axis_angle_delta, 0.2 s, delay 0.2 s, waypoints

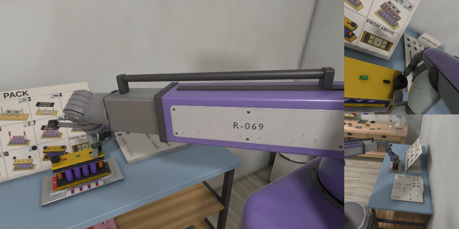R 600 333 921, -1 1 -100, 89 -45 -1, 15, tips 17 23 104, 17 72 105, 6 35 82, -9 30 74, -17 32 65. Base. Camera -9 409 1317, 79 -45 -42, -50 -87 0

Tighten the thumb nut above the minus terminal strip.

position: 0.5 0.2 -0.1; rotation: -0.01 -0.01 1.00 47.1; thumb: 0.0 0.0 0.0; index: 0.0 0.0 0.0; middle: 0.0 0.1 0.4; ring: 0.0 0.1 0.3; little: 0.0 0.1 0.4
base: 0.0 0.0 0.0
